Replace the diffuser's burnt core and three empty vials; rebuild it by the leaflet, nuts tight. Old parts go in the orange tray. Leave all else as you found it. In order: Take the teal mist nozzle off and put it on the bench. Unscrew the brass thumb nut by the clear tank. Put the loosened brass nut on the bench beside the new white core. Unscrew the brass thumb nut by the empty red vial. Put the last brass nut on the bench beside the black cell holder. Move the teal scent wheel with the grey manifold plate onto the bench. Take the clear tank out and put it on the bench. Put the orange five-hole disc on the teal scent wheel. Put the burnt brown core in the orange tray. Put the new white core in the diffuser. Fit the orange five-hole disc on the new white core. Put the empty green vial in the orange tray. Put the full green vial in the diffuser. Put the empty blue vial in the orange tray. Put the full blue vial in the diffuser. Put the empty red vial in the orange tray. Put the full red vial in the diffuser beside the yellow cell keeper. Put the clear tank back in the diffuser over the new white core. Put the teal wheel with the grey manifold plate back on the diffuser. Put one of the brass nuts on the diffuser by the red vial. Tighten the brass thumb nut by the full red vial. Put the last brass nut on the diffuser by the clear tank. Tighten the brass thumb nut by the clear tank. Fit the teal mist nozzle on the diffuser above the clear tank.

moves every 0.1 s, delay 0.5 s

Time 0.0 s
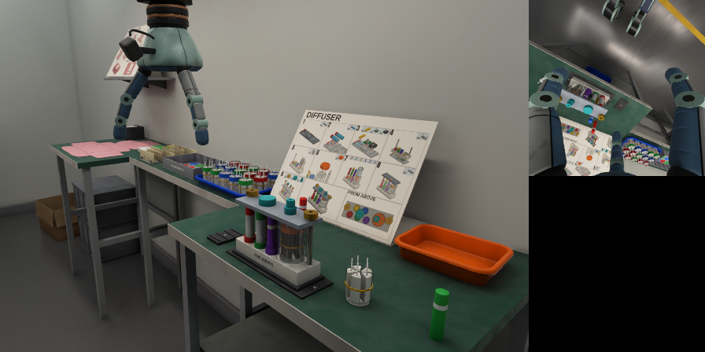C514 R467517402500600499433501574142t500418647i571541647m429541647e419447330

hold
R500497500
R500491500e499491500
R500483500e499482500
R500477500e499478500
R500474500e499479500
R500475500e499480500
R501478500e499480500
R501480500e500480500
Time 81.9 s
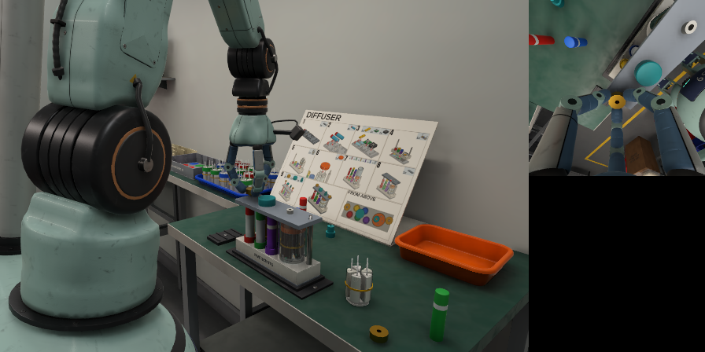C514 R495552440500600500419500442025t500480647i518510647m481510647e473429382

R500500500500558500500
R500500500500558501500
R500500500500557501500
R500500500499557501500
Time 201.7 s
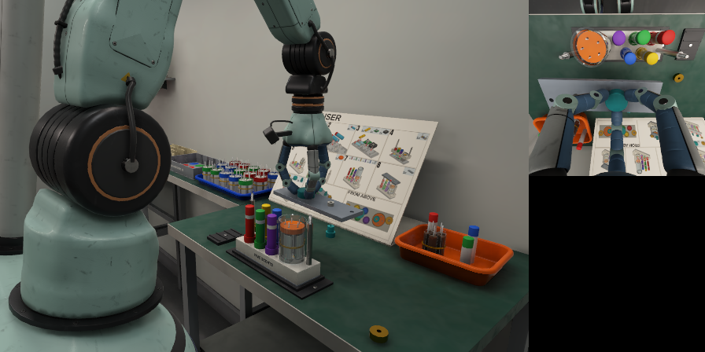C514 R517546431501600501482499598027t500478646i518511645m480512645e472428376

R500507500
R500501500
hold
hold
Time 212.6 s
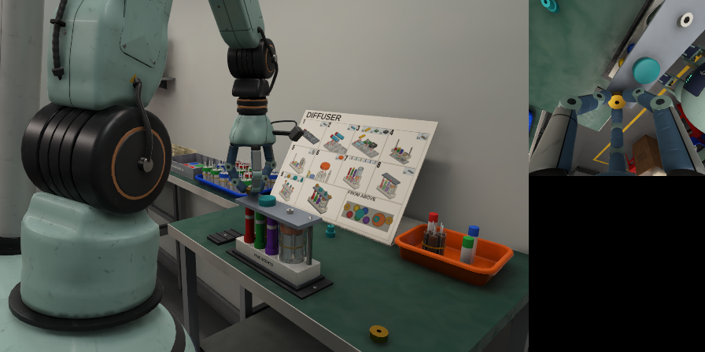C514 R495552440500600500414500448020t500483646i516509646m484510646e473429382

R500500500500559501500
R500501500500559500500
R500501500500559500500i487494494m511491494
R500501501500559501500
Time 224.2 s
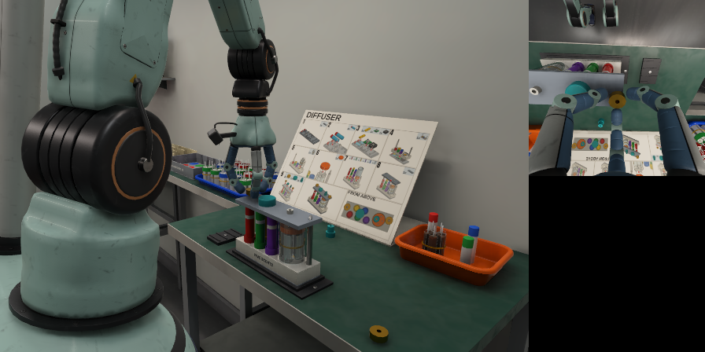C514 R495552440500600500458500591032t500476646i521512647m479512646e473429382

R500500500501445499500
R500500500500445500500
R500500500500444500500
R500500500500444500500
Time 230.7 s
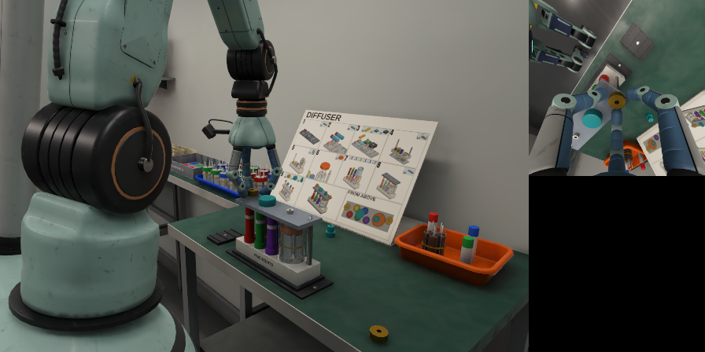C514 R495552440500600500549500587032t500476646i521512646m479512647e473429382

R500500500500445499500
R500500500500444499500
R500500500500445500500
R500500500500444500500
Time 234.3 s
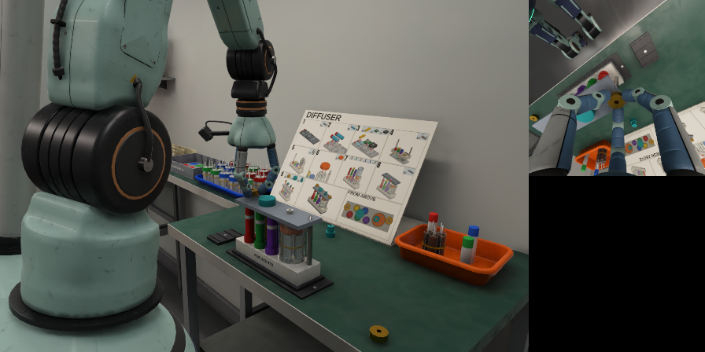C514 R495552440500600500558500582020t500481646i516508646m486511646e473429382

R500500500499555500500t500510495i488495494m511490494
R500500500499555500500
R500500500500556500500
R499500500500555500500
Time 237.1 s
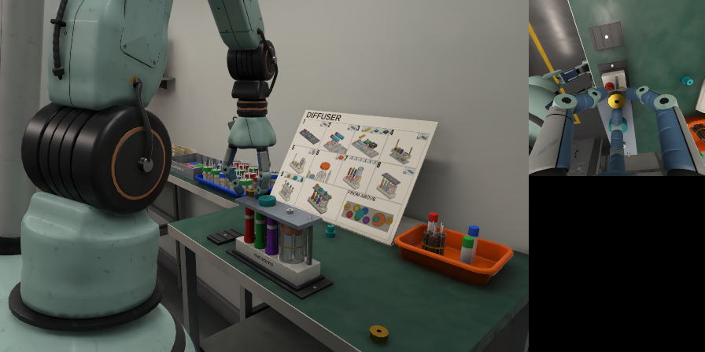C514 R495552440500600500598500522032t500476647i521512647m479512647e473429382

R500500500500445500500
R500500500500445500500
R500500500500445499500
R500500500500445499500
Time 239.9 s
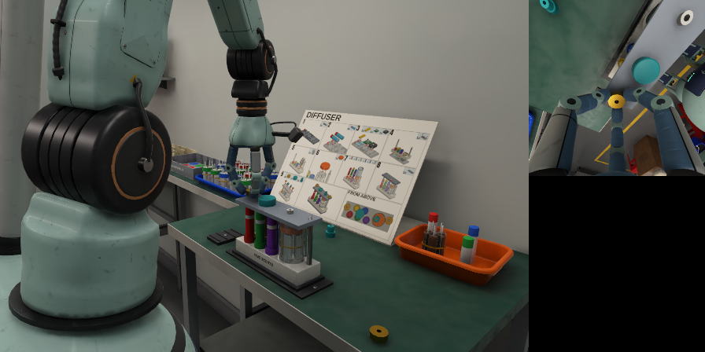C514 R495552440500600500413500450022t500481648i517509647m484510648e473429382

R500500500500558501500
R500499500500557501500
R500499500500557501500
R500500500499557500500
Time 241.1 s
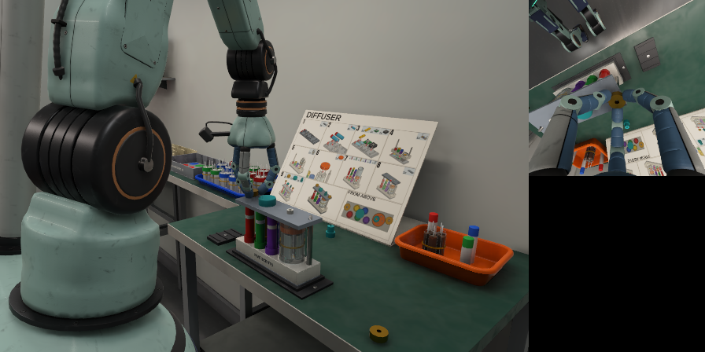C514 R495552440500600500544500590020t500482647i516509646m485510647e473429382

R500499500500534500500t500508496i490495495m509493495
R500499499500534501500
R500500499500535501500
R500500500500534500500t500508497
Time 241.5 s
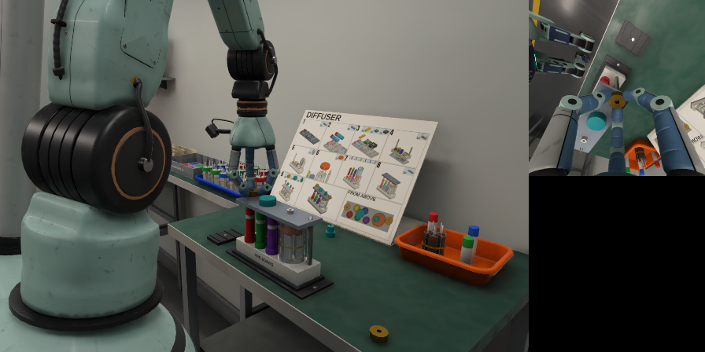C514 R495552440500600500584500555020t500482647i516509646m485510647e473429382

R500499500500534500500
R500499500500534500500
R500499500500534500500
R500499500500534500500
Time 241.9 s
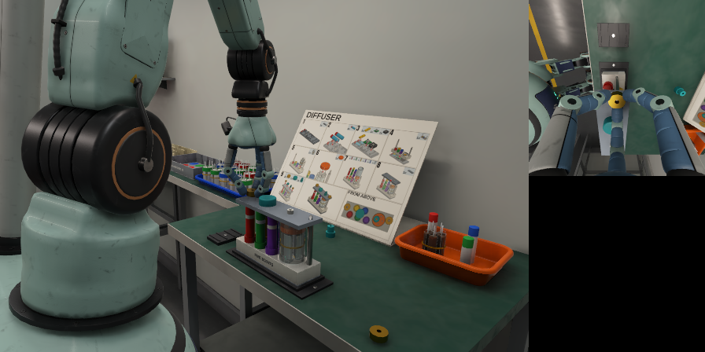C514 R495552440500600500600500506020t500482646i516509646m484510647e473429382

R500499500500534500500
R500499500500534500500
R499500500500534500500
R499499500500535500500
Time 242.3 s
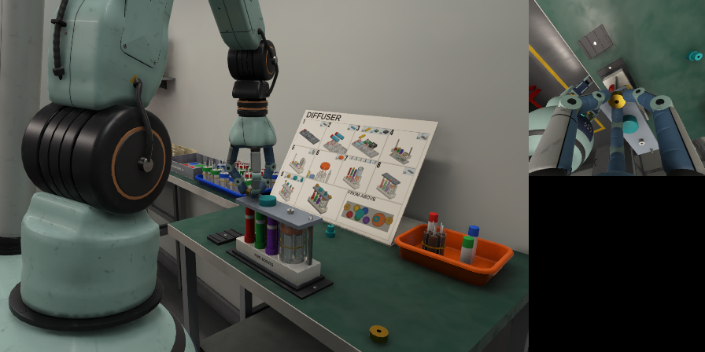C514 R495552440500600500590500456021t500482647i516509646m484510647e473429382

R500499500500535500500i489496495m508492495
R500500500500534500500
R500499500500534500500i488498495m507490495
R500499499500532500500
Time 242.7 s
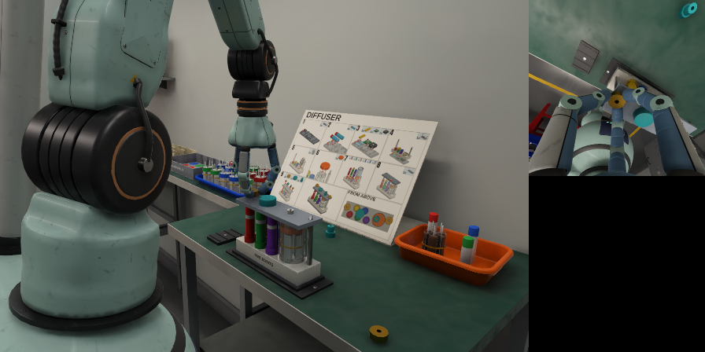C514 R495552440500600500557500418021t500482647i516508646m485510647e473429382

R500500499500520500500i487500495m506489496
hold
Rt500510496i485499494m508488495
R500499500t500511495i484498493m510488494
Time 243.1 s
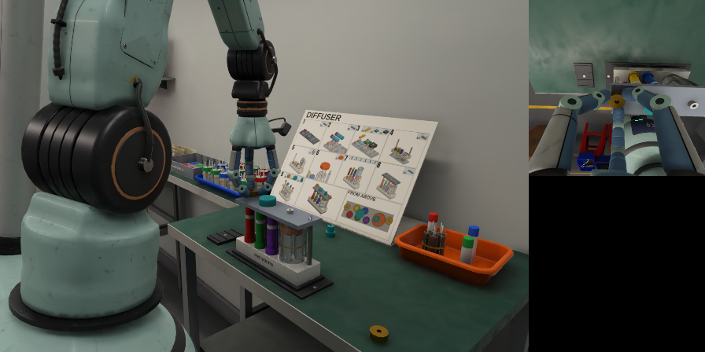C514 R495552440500600500508500400021t500482647i517507646m486512646e473429382

R500499500500501500500t500509496i488497495m508491495
Rt500503499i496499499m503497499
Rt500499500i501500500m499501500
Rt500497500i503502500m497501500
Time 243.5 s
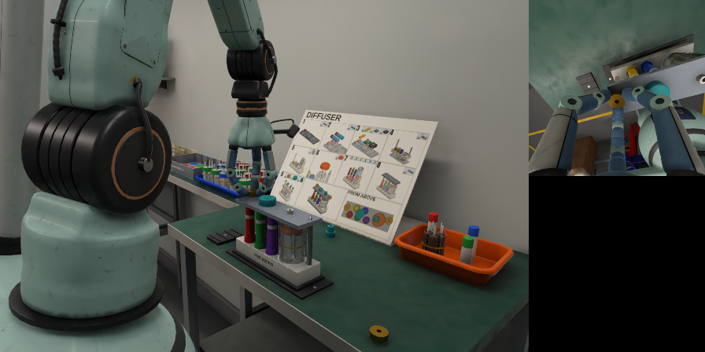C514 R495552440500600500485500401020t500482647i517508646m485510646e473429382

Rt500495500i504503500m495502500
hold
Ri502502500m497501500
hold
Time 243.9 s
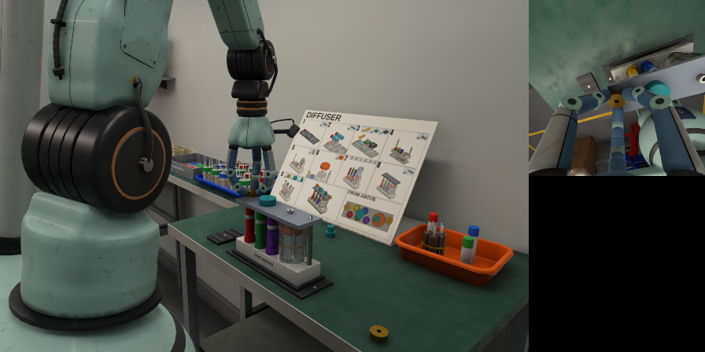C514 R495552440500600500484500401022t500481647i518507647m485511647e473429382

R500499500i500501500
R500490500i500501500m499499500
R501482497500497500500
R505483482500485500500
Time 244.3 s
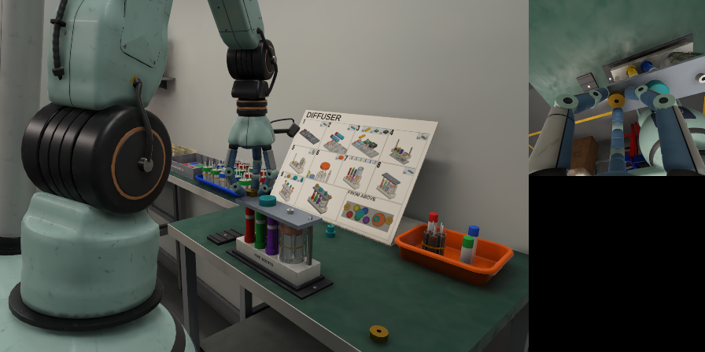C514 R495552440500600500484500401031t500476647i521510647m480513647e473429382

R511488466500472500500
R516494453500461500500
R518498446499455499500
R519502445499453499500
R522505447499453499500
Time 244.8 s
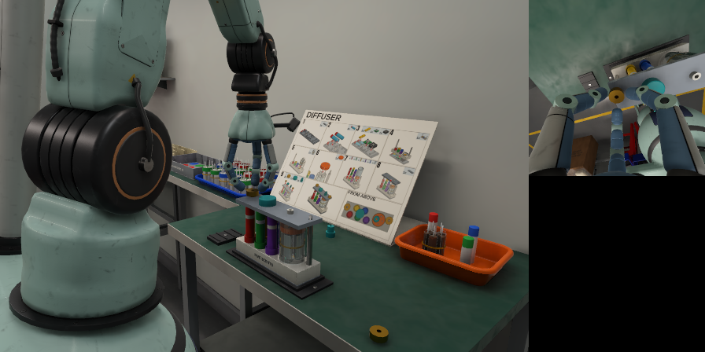C514 R496547439500600500488500401032t500476647i521511647m480512647e470428376

R525509451499452499500
R528514454499452499500
R531519458499453499500
R534523460498452499500
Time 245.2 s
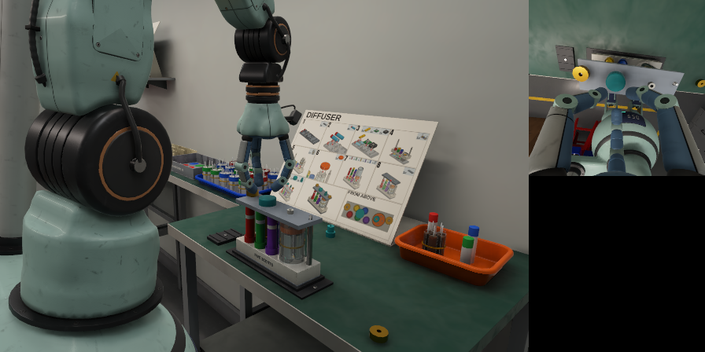C514 R503545418500600501546501411032t500476647i521511647m479512647e462426364

R536527464498453498500
R539530466499453498500
R540532467499452499500
R539533468499453499500
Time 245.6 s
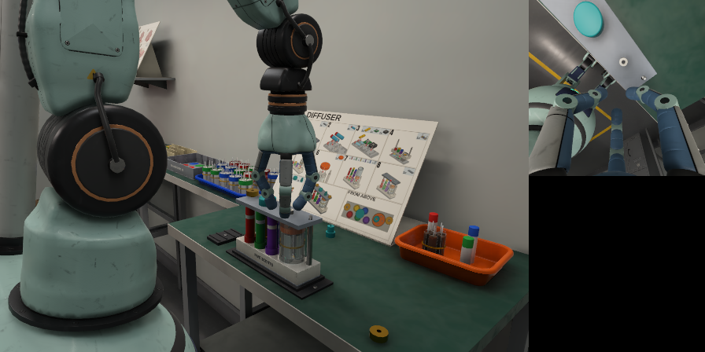C514 R514550398499600501593501463032t500476647i521511647m479512647e462426368

R533532473499460498500
R526530479499469498500
R516526487498482499500
R506521495499493499500
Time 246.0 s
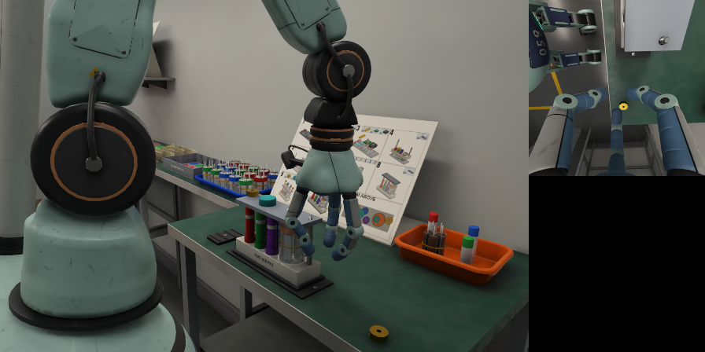C514 R530561382499600501594500533032t500476647i521511647m479512647e482430374

R501512500
hold
hold
hold
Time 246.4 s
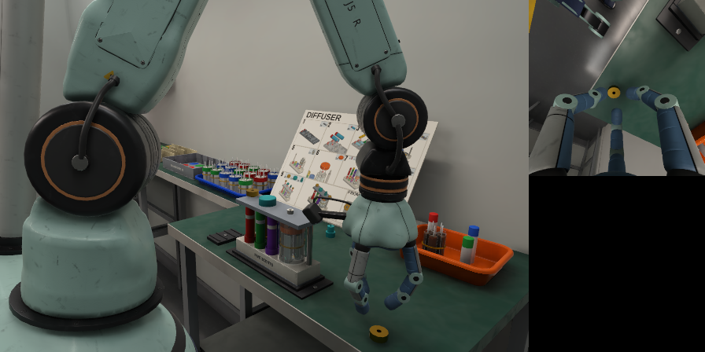C514 R543575372499600501564500577032t500476647i521511647m479512647e500437374

R500506500
R500511500
R500511500
R500509500
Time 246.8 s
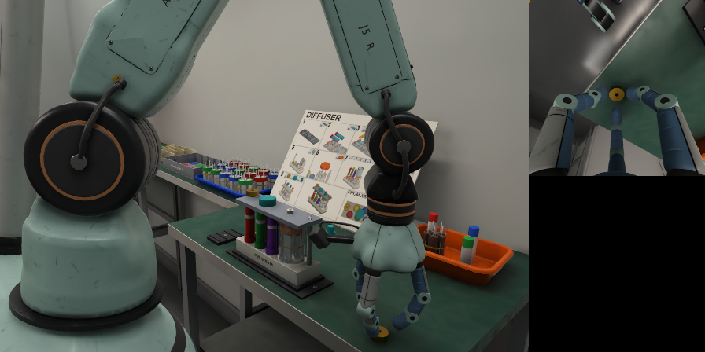C514 R543579372500600501562500579032t500476647i521511647m479512647e503439374

R500506500
R500502500
hold
hold
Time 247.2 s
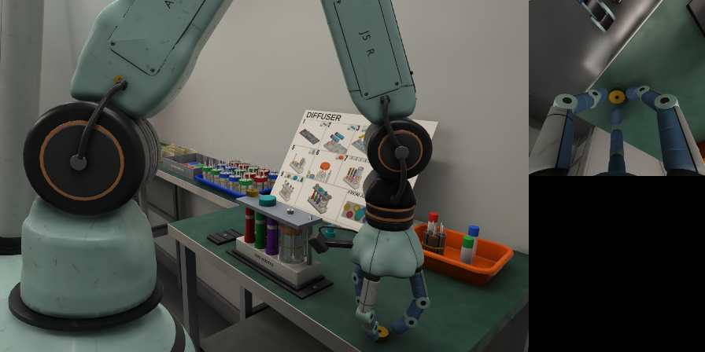C514 R543582372500600500562500579032t500476647i521511647m479512647e506441374

Rt500507500i495498500m505497500
hold
Rt500507500i495498500m505497500
Rt500504500i495497500m505497500
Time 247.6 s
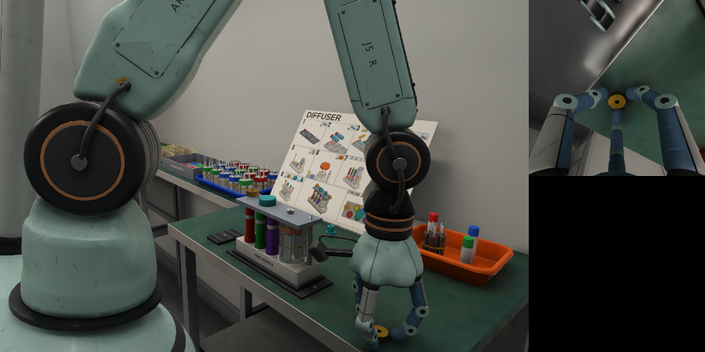C514 R543584372500600501562499579032t500476647i521511647m479512647e507442374

Rt500504498i496498498m504498498
Rt500508496i491495495m509495495
Rt500512494i487492492m514492492
Rt500512494i486492492m515491492
R500495500
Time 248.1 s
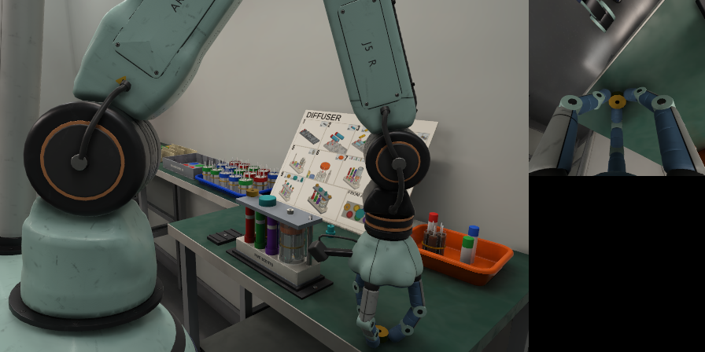C514 R543584372500600501562499579022t500482648i517510647m483510648e507442374

R500485501500499500500i487492493
R498474504500493500500
R495464508500483500500
R492461514500472500500
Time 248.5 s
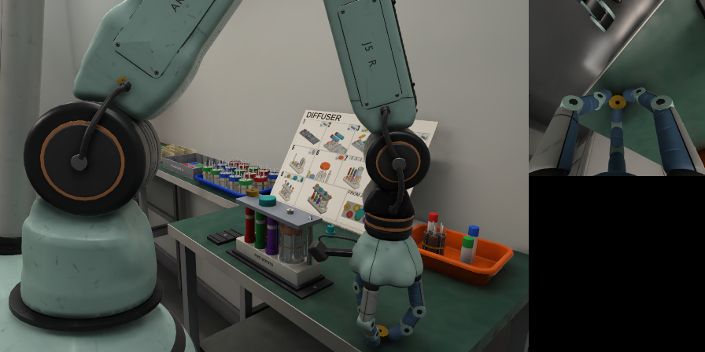C514 R543584372500600501562499579020t500483647i516509646m484509647e507442374

R489465519499462500500
R488474522499457501500
R488480523500454501500
R488484522500454500500
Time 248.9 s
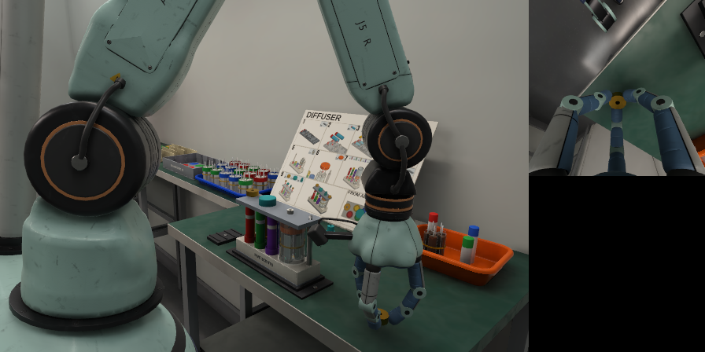C514 R542573373500600501552499586020t500483647i516510646m484509647e497436374

R487486522500454500500
R487486523500455501500
R488485523500454501500
R488486522501453500500
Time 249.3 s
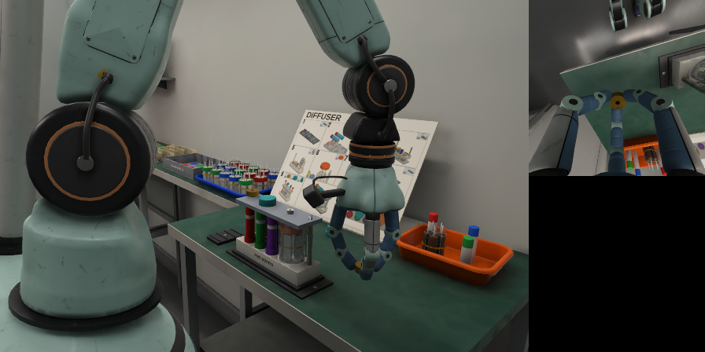C514 R537561382500600500491500600020t500483647i516510646m484509647e483430374

R487487522501454500500
R487486523500454500500
R488486523500454500500
R488487522500455501500
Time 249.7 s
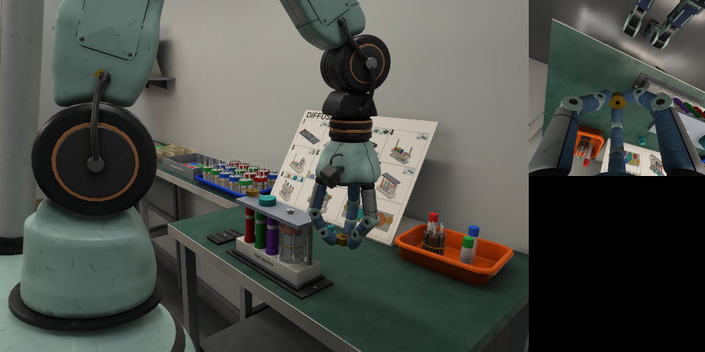C514 R532554392500600499429501571020t500483647i516510646m484509647e475428373

R488490522500455501500
R491498517501465500500
R495509508501482500500
R498512502
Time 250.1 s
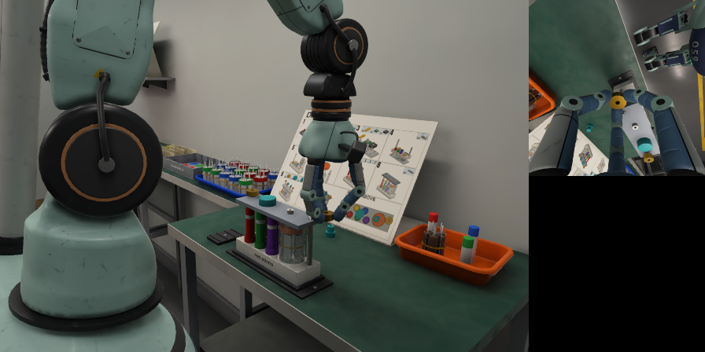C514 R526548402501600500400501509020t500483647i516510646m484509647e469427371

R500507500
hold
hold
hold
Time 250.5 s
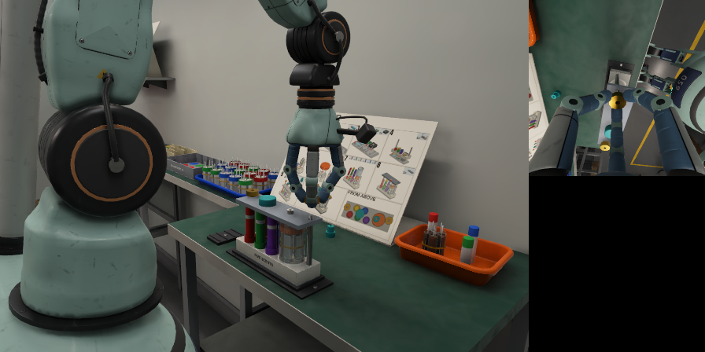C514 R522547409500600500408500460020t500483647i516510646m484509647e469427371

R500501500
R500503501
R501504501
R501505500
R500505500
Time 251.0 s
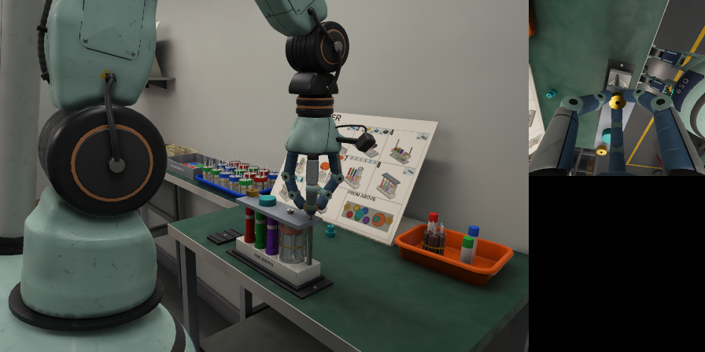C514 R522549409500600500408500460020t500483647i516510646m484509647e470427372

R499505500500499500500
R500503500
R500500500500500500500
hold
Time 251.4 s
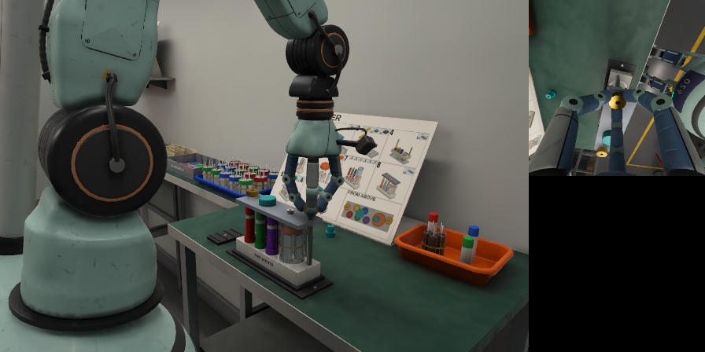C514 R522551409500600500408500460020t500483647i516510646m484509647e471427373

hold
hold
hold
hold
R500500500500503500500
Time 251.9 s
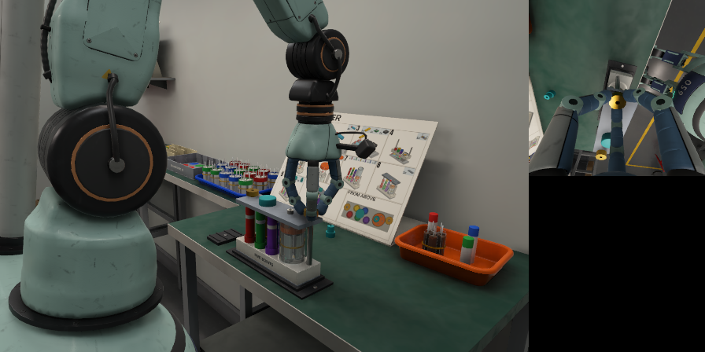C514 R522552409500600500409500460020t500483647i516509646m484509647e472428374

R500500500500509500500
R500500500500527500500t500510495m515492491
R500501500500546500500
R500501500500554501500
R500500499500555501500
R500500500500555500500i486494493m513491493
R500500500500555500500
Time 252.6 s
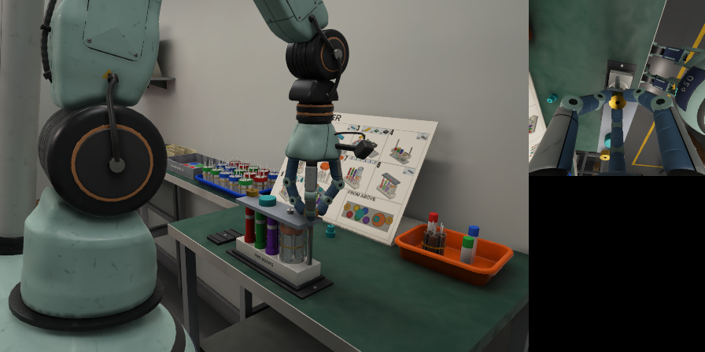C514 R522552409500600500402500478020t500483647i516509646m485510646e472428374

R500500500500555500500
R500500500500555501500
R500500500501556501500
R500501500501556500500
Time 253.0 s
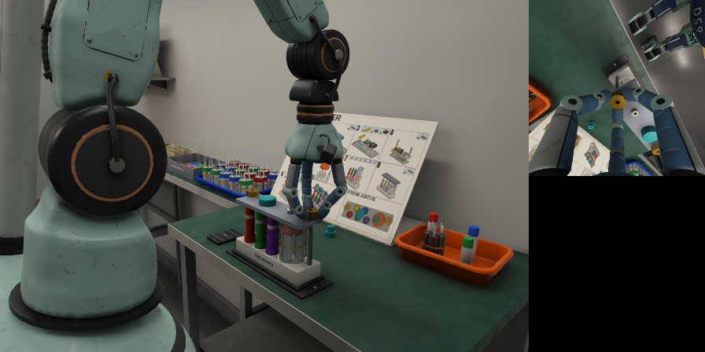C514 R522552409500600500418500557020t500483646i517508646m485510646e472428374

R500500500500555500500
R500500501500555501500
R500501501500556501500
R500500500500556500500
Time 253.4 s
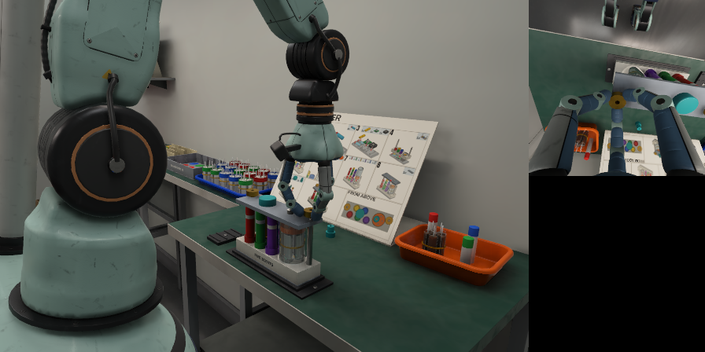C514 R522552409500600500486500599020t500483646i517508646m485509646e472428374

R500500500500556500500
R500501500500555500500
R501500500500555500500
R501500500501556500500
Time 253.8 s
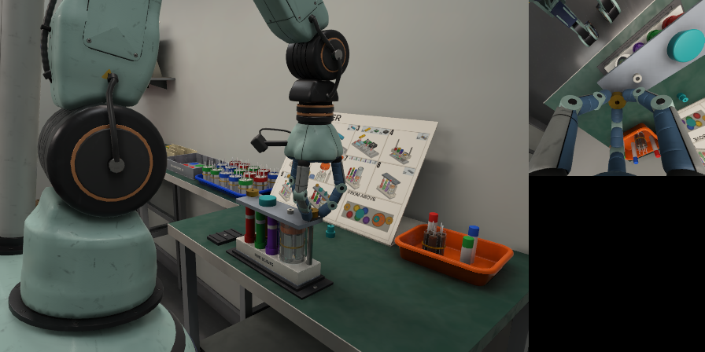C514 R522552409500600500564500577020t500483646i516508646m485509646e472428374

R501501500501556500500i486495493m513491492
R500500500500556501500
R500500500500555501500
R501501500500555500500
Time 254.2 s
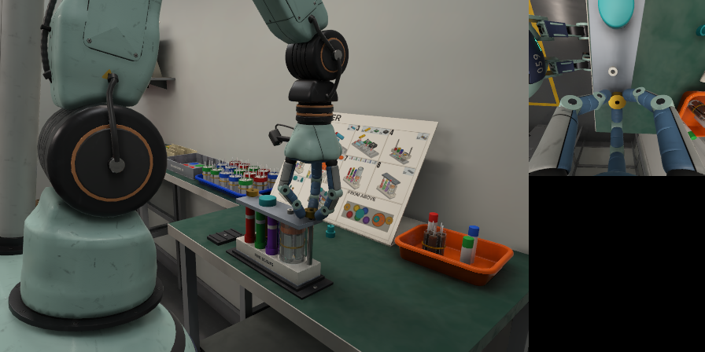C514 R522552409500600500600500504020t500482647i517508646m485509646e472428374

R501500500500556500500
R500500500500555500500
R500500500500555500500
R500500500500556500500
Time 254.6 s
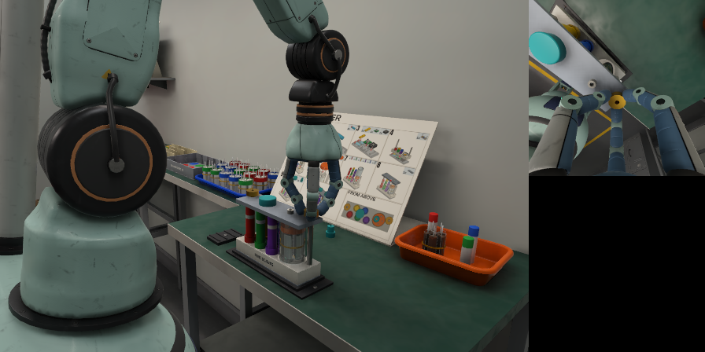C514 R522552409500600500570500428020t500482647i516509646m484508646e472428374

R500501500500555500500
R500500500500552500500
R500500500500533501500t500511495i488493494m514492493
hold
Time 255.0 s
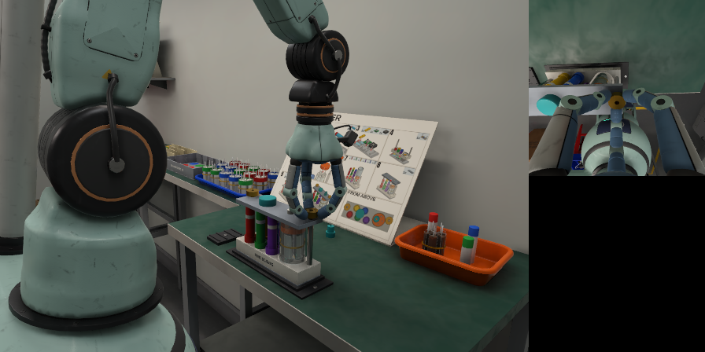C514 R522552409500600500493500400020t500482647i516509646m484508646e472428374

R500500500500502500500
hold
hold
R500501499500497500500t500509497i490495496m510493495
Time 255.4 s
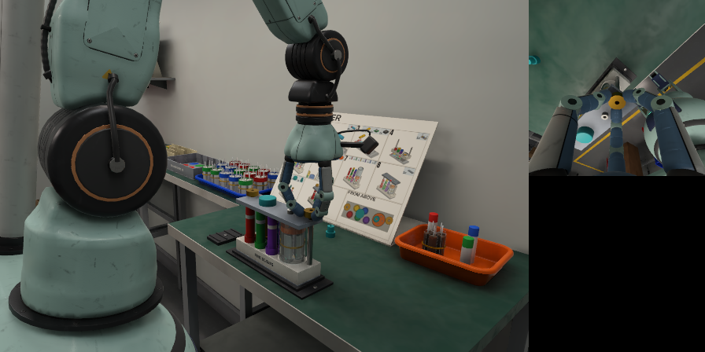C514 R522552409500600500431500427020t500483646i516509646m484508646e472428374

R500501500500491500500t500503499i497498499m504498499
R500500500500473500500t500499500i501500500m499501500
R500500500500454500500t500497500i503501500m498502500
R500501500500446499500t500495500i504502500m496503500
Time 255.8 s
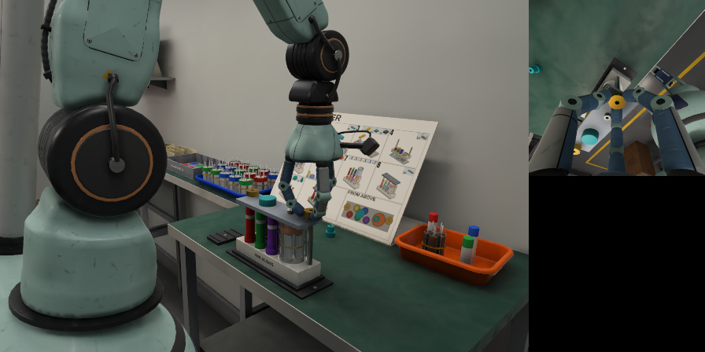C514 R522552409500600500430500429020t500483646i516509646m484509646e472428374

R500501500500444499500
R500500500500444500500
R500500500500445500500t500498500
R500500500500445499500
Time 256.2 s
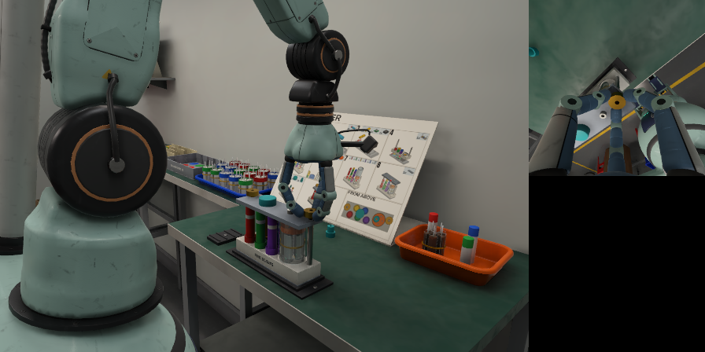C514 R522552409500600500462500407024t500480647i517510646m482509646e472428374

R500500500500444499500
R500500500500444500500m500501500
R500500500499445500500i501501500
R500500500500445500500
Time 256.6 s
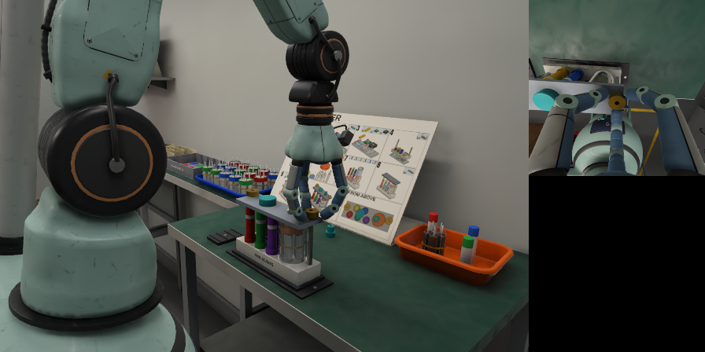C514 R522552409500600500543500410031t500476647i520512646m479511647e472428374

R500500500500445500500
R500500499500445499500
R500500500500445499500
R500500500500445500500
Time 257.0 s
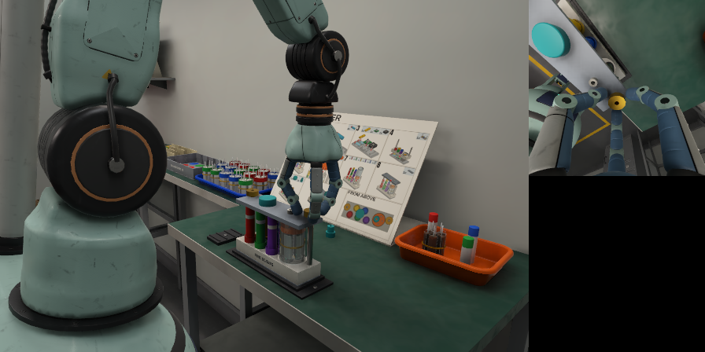C514 R522552409500600500596500472032t500475647i521512646m479512647e472428374

R500500500499444500500
R501500500499444500500
R500500500500444500500
R500500500500445500500
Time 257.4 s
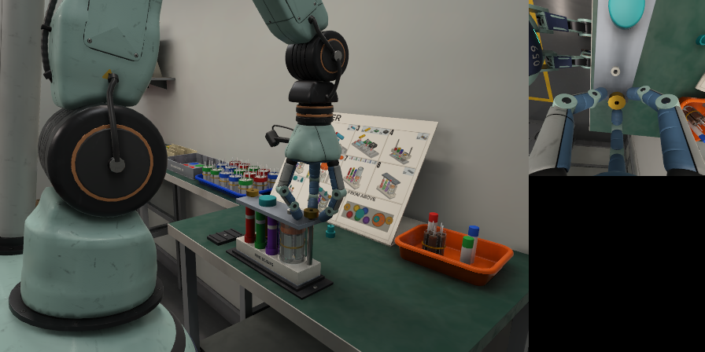C514 R522552409500600500585499552033t500475647i521512646m479512647e472428374

R500500500500445499500
R500500500500445499500
R500500500500444500500
R500500500500445500500
